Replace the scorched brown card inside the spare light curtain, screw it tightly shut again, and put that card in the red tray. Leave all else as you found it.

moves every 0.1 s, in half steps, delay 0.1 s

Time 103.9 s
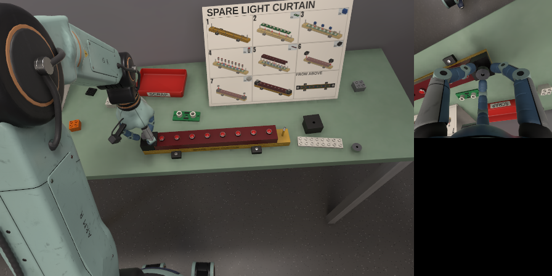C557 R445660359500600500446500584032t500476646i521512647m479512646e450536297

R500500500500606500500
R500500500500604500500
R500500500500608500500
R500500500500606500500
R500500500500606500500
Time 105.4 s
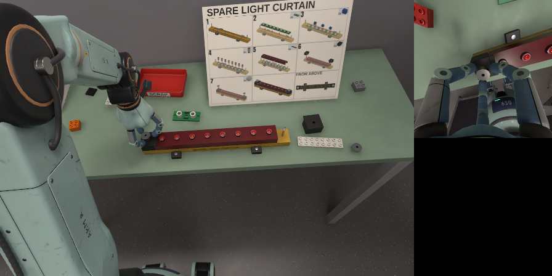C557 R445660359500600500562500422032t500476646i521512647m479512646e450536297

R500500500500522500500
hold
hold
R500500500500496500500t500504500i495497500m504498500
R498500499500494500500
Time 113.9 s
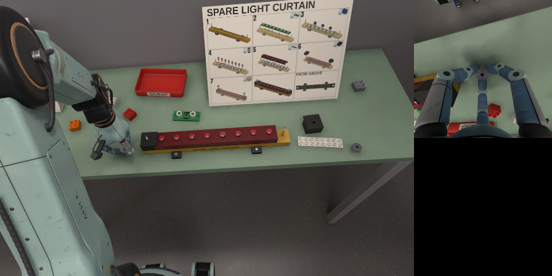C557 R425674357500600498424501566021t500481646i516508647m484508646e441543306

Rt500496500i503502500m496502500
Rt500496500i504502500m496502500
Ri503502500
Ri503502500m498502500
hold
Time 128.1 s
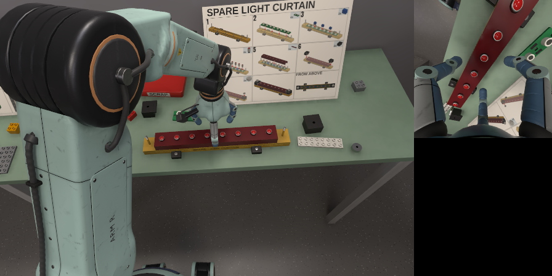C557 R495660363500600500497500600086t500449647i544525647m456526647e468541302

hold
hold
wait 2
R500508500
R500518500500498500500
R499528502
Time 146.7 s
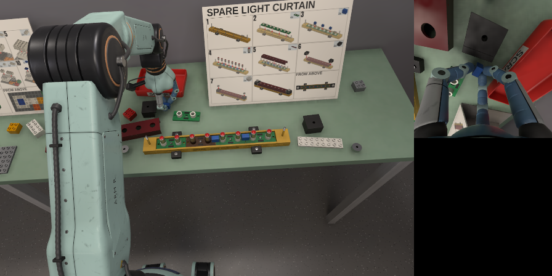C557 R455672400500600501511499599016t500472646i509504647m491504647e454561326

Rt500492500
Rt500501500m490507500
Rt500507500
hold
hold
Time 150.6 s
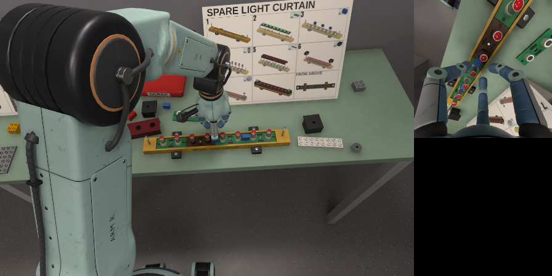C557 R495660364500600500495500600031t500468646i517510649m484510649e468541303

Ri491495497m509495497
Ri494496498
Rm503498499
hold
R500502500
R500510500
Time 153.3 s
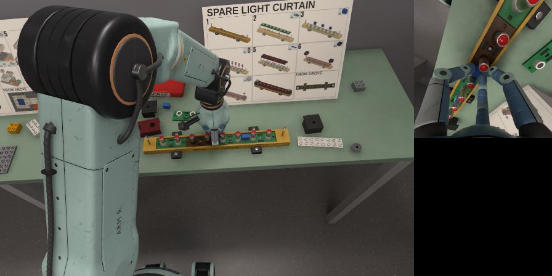C557 R495669364500600500495500600009t500476646i506502648m494502648e469544307

R500472500
R500458500
R502452501
R508446501
R516444502
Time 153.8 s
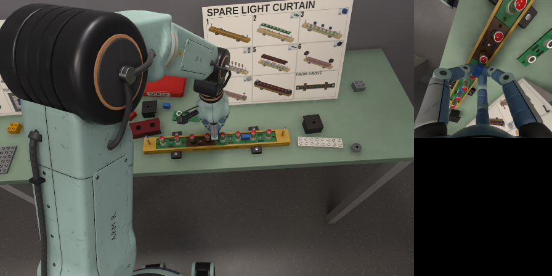C557 R495660364500600500495500600009t500476646i506502648m494502648e468541303

R543460510500498500500
R573480518500494500500
R591494521500494500500
R599498522498494499500
R601500522498492499500
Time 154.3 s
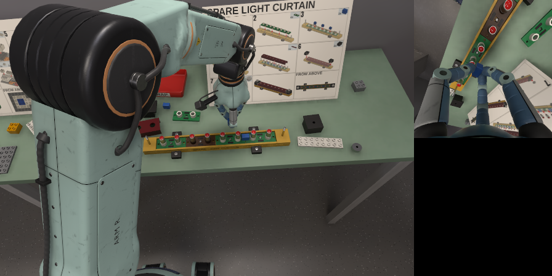C557 R510651367500600500492500600009t500476646i506502648m494502648e473542303

R601500522501492498500
R599502522501494498500
R601502522501494498500
R600502524501492498500
R593506521501492498500
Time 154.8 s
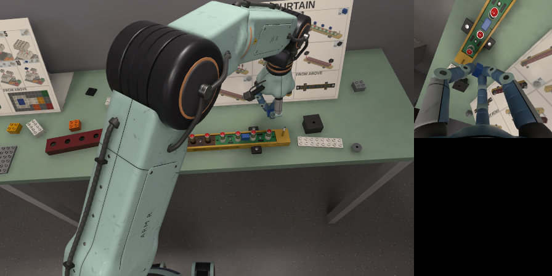C557 R538651373500600499486501599009t500476646i506502648m494502648e488554311

R570528514
R543550510501498498500
R519558505
R506556502
R500544500
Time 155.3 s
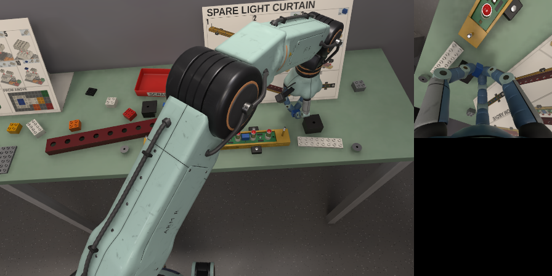C557 R554660377500600499481501598009t500476646i506502648m494502648e500568316

R498534499
R498520499500500500500
hold
hold
hold
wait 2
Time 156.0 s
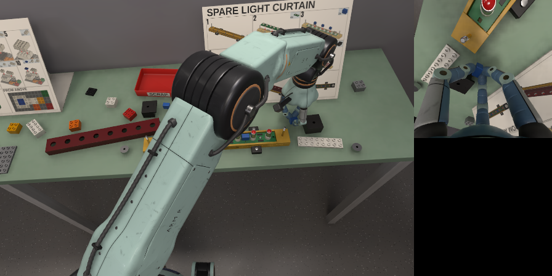C557 R554668377500600499481501598009t500476646i506502648m494502648e501571317

hold
R500508500
R500516500
R500518500
R500516500502502501500
R500510500
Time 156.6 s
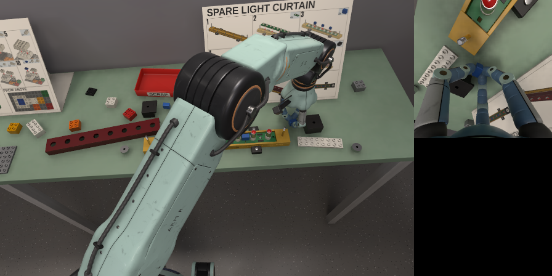C557 R554671377500600500482501598009t500476646i506502648m494502648e501572318

R500504500
hold
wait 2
Rt500502499i495498498m505498498
Rt500499500i499500500m501500500
Rt500498500i502501500m498501500
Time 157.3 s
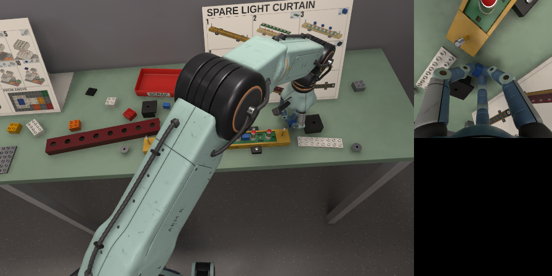C557 R554672377500600500482500598010t500475646i506502648m493502648e501573318

Rt500496500i504502499m496502499
Rt500490500i513508499m487508499
Rt500485500i521513499m480513499
Rt500492500
Rt500501500i511507500m490507500
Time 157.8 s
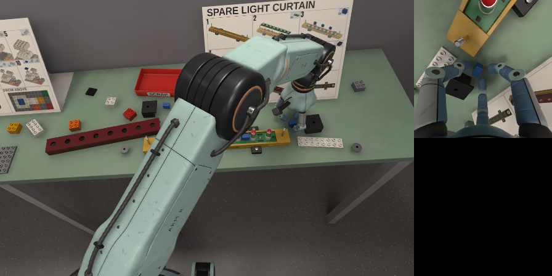C557 R554672377500600500482500598041t500462647i521511647m479511647e501573318

Rt500507500i504503500
Rt500506500m499501500
hold
hold
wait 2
R500488500
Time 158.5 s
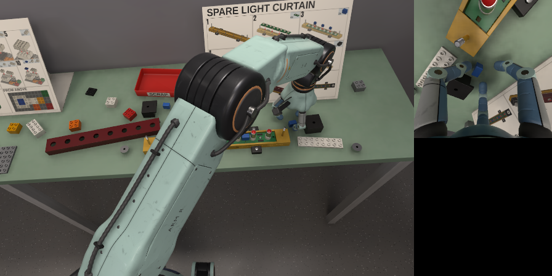C557 R554672377500600500482500598048t500468647i528516647m473516647e501573318

R500472500
R500454500
R500440500
R500436500
R494438498498498499500
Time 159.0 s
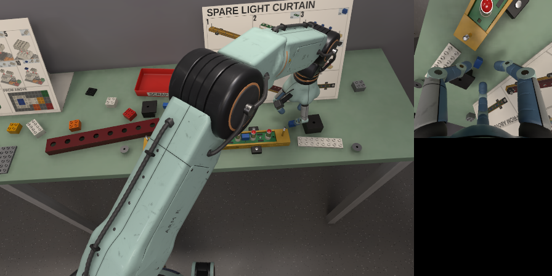C557 R554663377500600500482500598048t500468647i528516647m473516647e500568316

R476446495498488499500
R454460491500478500500
R433476484500468500500
R422492480500462500500
R414500479499458502500
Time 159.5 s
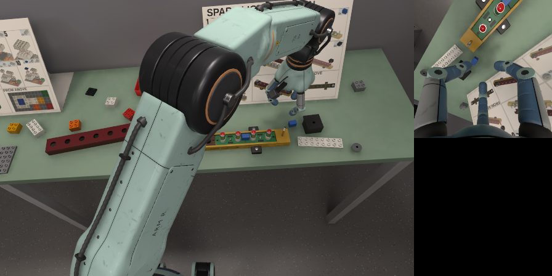C557 R545650375501600500468500595048t500468647i528516647m473516647e492558312

R413500481499458502500
R415500482499458502500
R412500478497456501500
R412500478498458499500
R414498479499458502500
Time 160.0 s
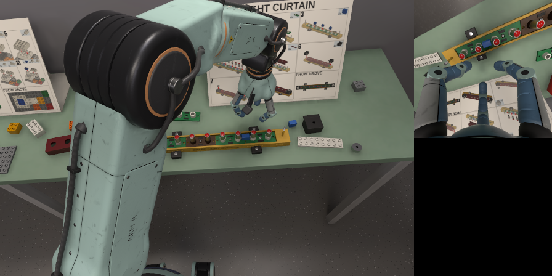C557 R521650369501600500432500574048t500468647i528516647m473516647e478545305

R414498479499458502500
R415500482499460502500
R415502482499460502500
R421506482499462502500
R439524485499470502500
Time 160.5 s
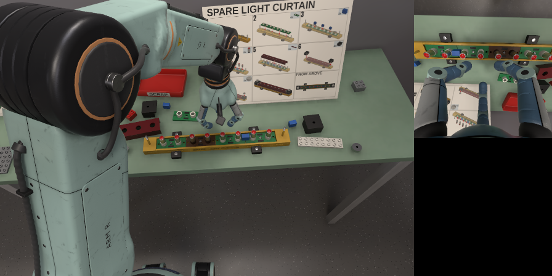C557 R497650364500600500409500542048t500468647i528516647m473516647e466538298

R459544490499480502500
R480546496500490500500
R496534499
R500518500
hold
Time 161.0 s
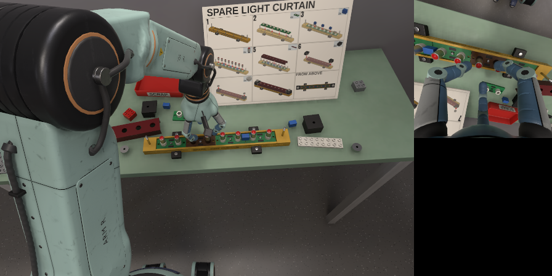C557 R487659361500600500403500526048t500468647i528516647m473516647e464538300

R500500500
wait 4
Rt500502500i494497502m506497502
hold
Ri494497501m506497501
Ri494497501m506497501
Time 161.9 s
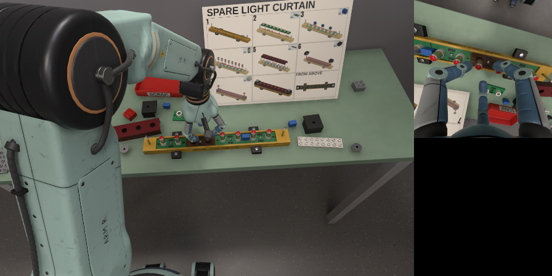C557 R487660361500600500403500526042t500469647i524514649m476514649e464539300

Ri494496501m506496501
Ri493496500m506496500
Ri491495498m508495498
Ri490494497m509495497
Rm508495498
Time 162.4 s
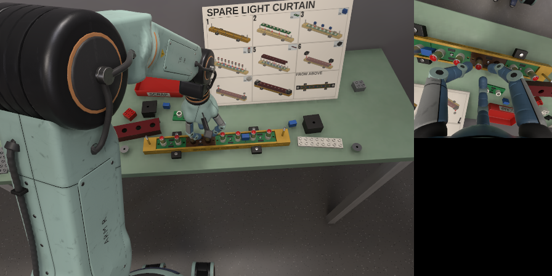C557 R487660361500600500403500526027t500470647i515509649m485509649e464539300

Ri495497498
hold
hold
R500510500
R497522501
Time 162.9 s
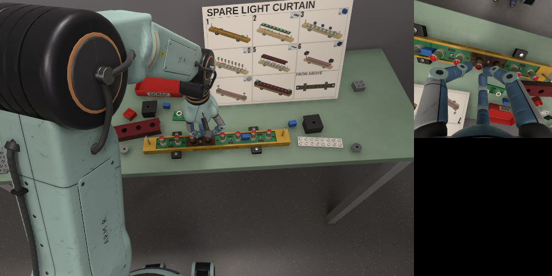C557 R487660361500600500403500526016t500470647i507504647m492504647e464539300

R497534501
R500538500
R502534501
R502524501
R501512498
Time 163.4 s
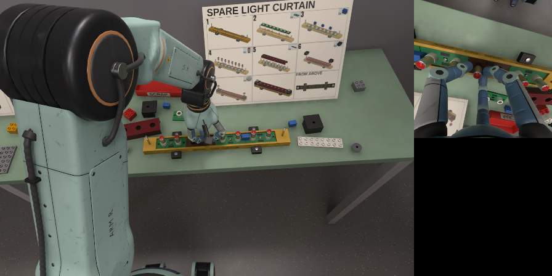C557 R487668362500600500403500526016t500470647i507504647m492504647e466542305

hold
hold
hold
Rt500503500i498499500m503499499
Rt500505500i496498500m504498499
Rt500505500
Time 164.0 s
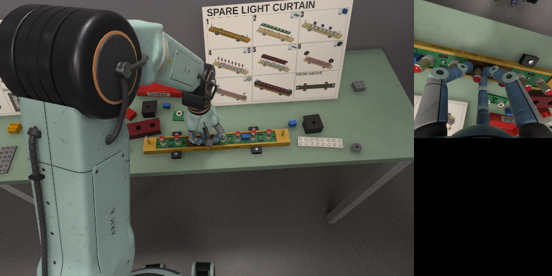C557 R487670361500600500403500526014t500471647i507504647m493504647e466543306

Rt500505500i499500500
R500502500t500502499i496498498m504498498
Rt500505498i492496495m509496495
Rt500507497i490495494m510495494
R500490500i490495494m510495494
R500476500m510495494
R500462500
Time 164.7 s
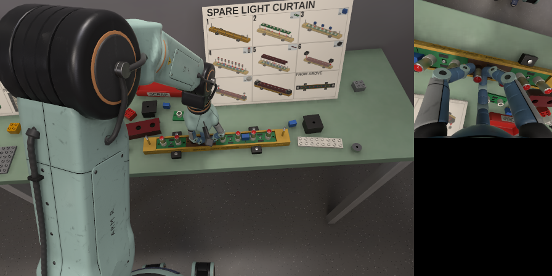C557 R487668361500600500403500526010t500475646i506503647m494503647e466542305

R500454500
R502448501
R500448500
R488446504
R470446510
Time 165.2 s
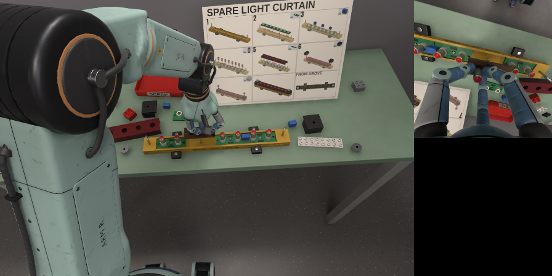C557 R487655361500600501403500526010t500475646i506503647m494503647e463537298

R445460519
R421484527
R406498532
R401500532
R401500532
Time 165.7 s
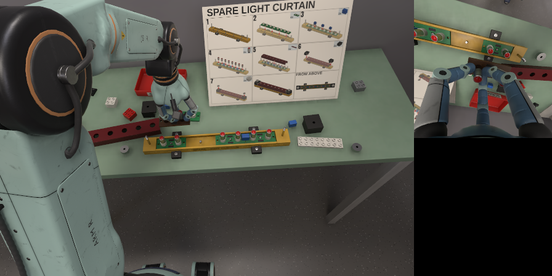C557 R467648368501600500403501526010t500475646i506503647m494503647e457536296

R401500532
R399500533
R399500533
R401500532
R400502531
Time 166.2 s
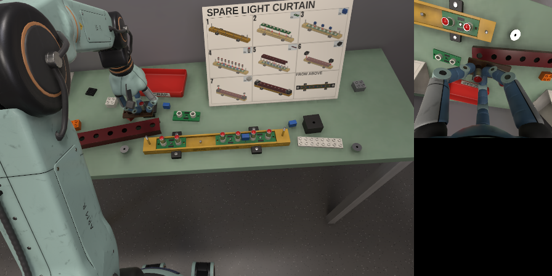C557 R439648377501600500403501526010t500475646i506503647m494503647e449539302

R399500533
R399500533
R401502532
R404504531
R426520525
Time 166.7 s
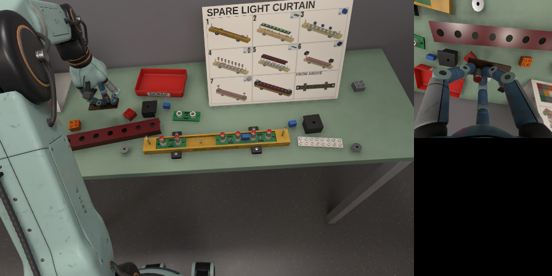C557 R412648385501600500403501526010t500475646i506503647m494503647e438546311

R448544516
R473556509
R492558503
R500550500
R501538498
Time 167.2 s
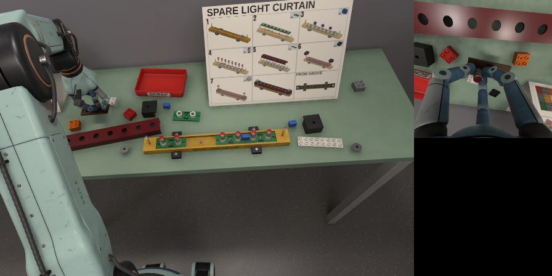C557 R402661389500600500403500526010t500475646i506503647m494503647e431555318

R501524498
hold
hold
hold
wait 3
R499508502499500502500
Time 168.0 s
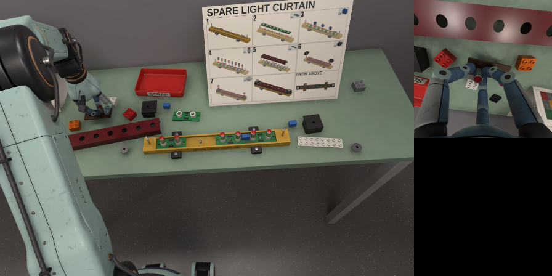C557 R402665388500600500403500526010t500475646i506503647m494503647e431557320

R499518502499498504500
R502524501496498505500
R502526501496498505500
R499522502498498506500
R500518500499498504500
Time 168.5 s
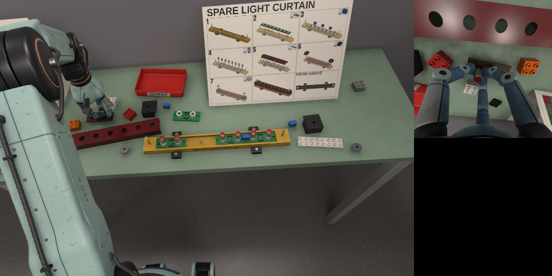C557 R402670389497600498403498525010t500475646i506503647m494503647e431560322

R500510500
hold
R500500500
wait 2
Rt500505499i492496496m508496496
Rt500502500i497499499m503499499
Rt500499500i501501500m499501500
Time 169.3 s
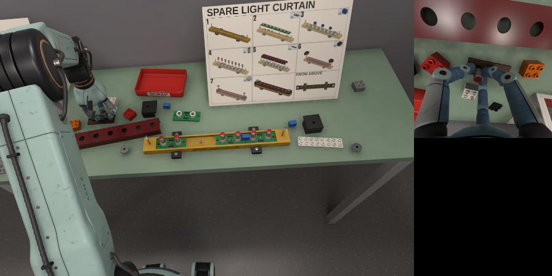C557 R402673389495600497403496524010t500475647i506503647m493503647e431561323

Rt500497500i503501500m497501500
Rt500495499i504502499m496502499
Rt500485499i520512499m481511499
Rt500490500
Rt500497500
Rt500506500m494504500
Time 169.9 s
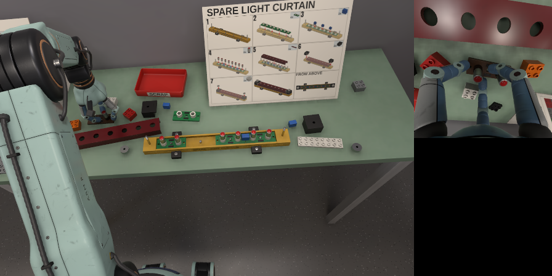C557 R402672389495600497403496524041t500462646i521512646m479511647e431561323

Rt500507500i502501500
hold
hold
hold
R500486500t500499500i501500500m499501500
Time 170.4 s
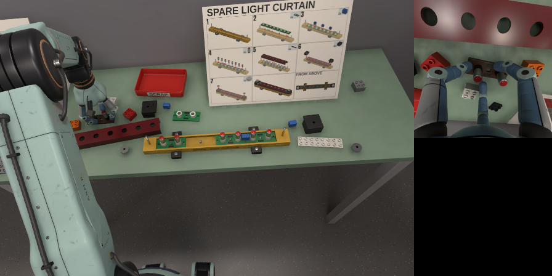C557 R402672389495600497403496524046t500469646i527515646m473515647e431561323

R500468500
R500450500
R504442500
R528446500
R556456499498504499500
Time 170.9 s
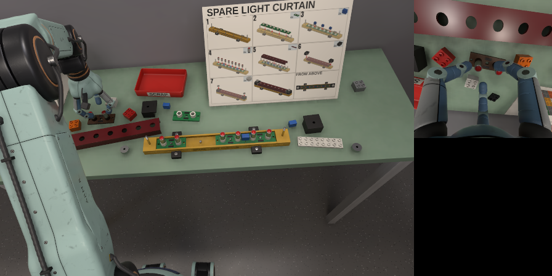C557 R402663389495600498403496524048t500468646i528515646m472516647e433556320

R582476498499506497500
R597492499501506498500
R601500499501506498500
R606500499501506498500
R604500498501506496500
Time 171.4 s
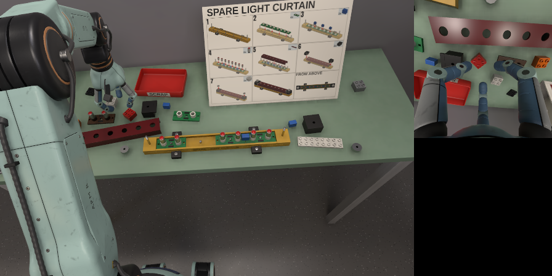C557 R425657388496600498404497529048t500468646i528515646m472516647e443550316

R606500499501506496500
R604500498501506496500
R606500499501506496500
R604500498501506496500
R601504499501506498500
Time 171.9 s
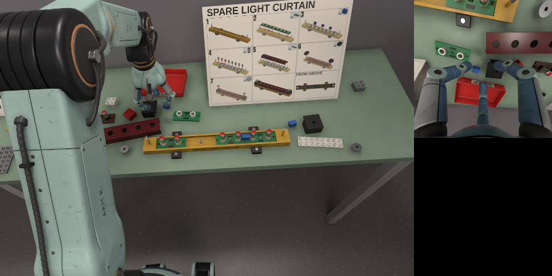C557 R454657388498600500406498534048t500468646i528515646m472516647e454548314

R586518499501506498500
R565532500
R537536499499502497500
R513532501
R502520501
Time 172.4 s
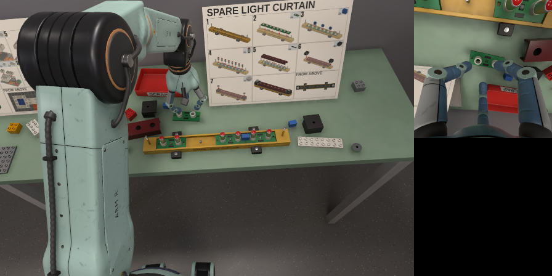C557 R474662388499600500407499538048t500468646i528515646m472516647e462551317

hold
hold
hold
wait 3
Rt500502500i494497501m506497501
hold
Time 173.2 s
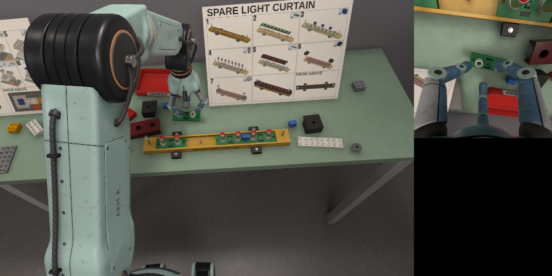C557 R474665388500600500407500538047t500468646i528515646m473516647e462552318

Ri494497501m506497501
Ri494497501m505496501
Ri494497501m505496501
Ri494497501m506496501
Ri494496500m507496500
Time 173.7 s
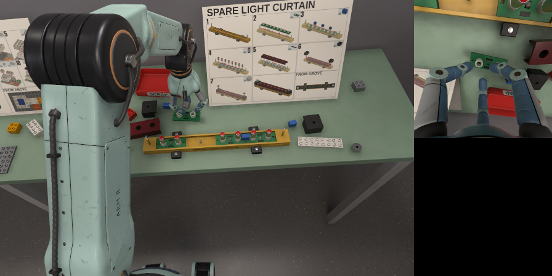C557 R474665388500600500407500538033t500470646i518511648m481511649e462552318

Ri493496499m508496499
Ri492495498m509495497
Ri493496498m507496498
hold
hold
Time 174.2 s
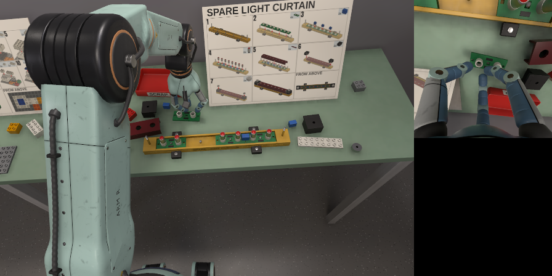C557 R474665388500600500407500538017t500470646i508505647m492504647e462552318

R498508499
R498518499
R497526501
R500530500
R501528498
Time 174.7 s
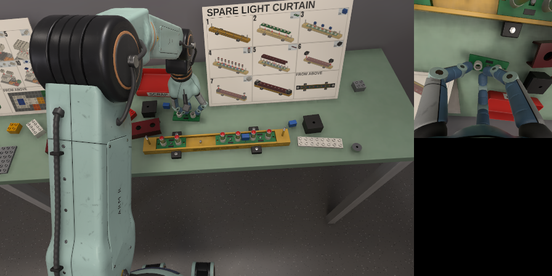C557 R474669388500600500407500538015t500470646i508504647m493504647e462554319

R503520499
R500510500
hold
R500500500
hold
Rt500504500i496498500m504498500
hold
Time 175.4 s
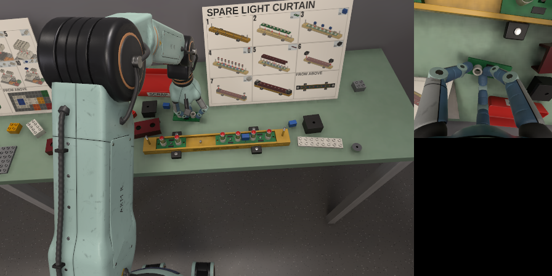C557 R474673388500600500407500538015t500470646i508504647m493504647e462556321

Rt500504500
Rt500501500i497499498m503498498
Rt500505499i492496495m509496495
Rt500509496i487493491m514493491
R500498500t500511496i484492490m516492490
R500488500
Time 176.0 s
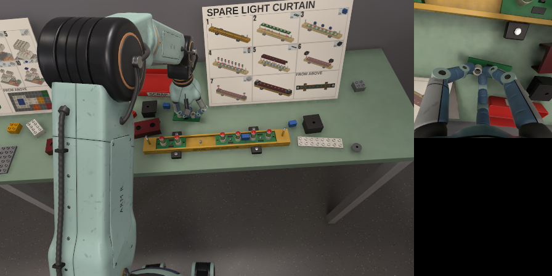C557 R474673388500600500407500538009t500475646i506502647m495502647e462555321

R500476500t500506498i488494494m512494493
R500462500
R500454500
R500450500t500507498
R501450498
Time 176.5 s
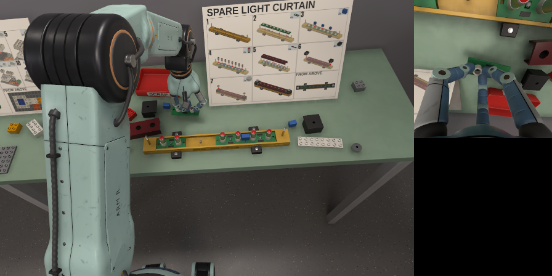C557 R474664388500600500407500538009t500474646i506502647m494502647e462552318

R507450488502498501500
R512448475504496500500
R522464450504494500500
R529486432506492500500
R535498421508490501500
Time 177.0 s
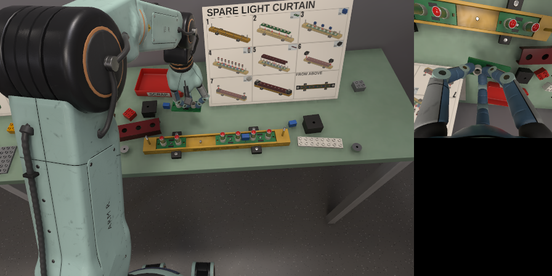C557 R478652380500600503406498534009t500474646i506502647m494502647e461544308

R536502420509490499500i488494492m513494492
R533514427507490498500i488495493m512494493
R525528441504492500500t500508497i487494492m514493492
R515544467t500507497i489495493m512494493
R506552490
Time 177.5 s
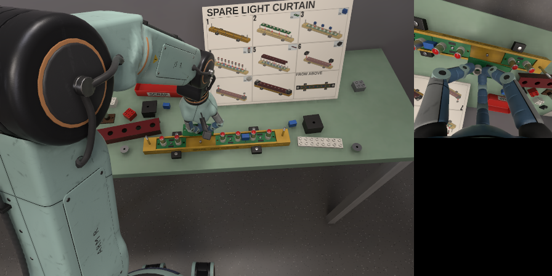C557 R486656361499599511404496526009t500474646i505502647m494502648e463535295

R501546498
R498532499
R500516500
R500504500
hold
